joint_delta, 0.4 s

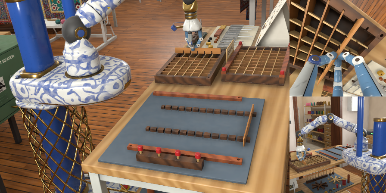R joints -52 57 13 66 -14 57 -23, 368 509 76, 2 0 -100, 0 100 0, 0, tips 0 -11 147, 5 4 146, -6 4 146. Torso joints 579. Base. Camera 871 -1140 671, -39 81 -44, 92 38 -12

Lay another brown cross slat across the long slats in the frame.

R496525501454502550490508t500516491i482489487m518489486
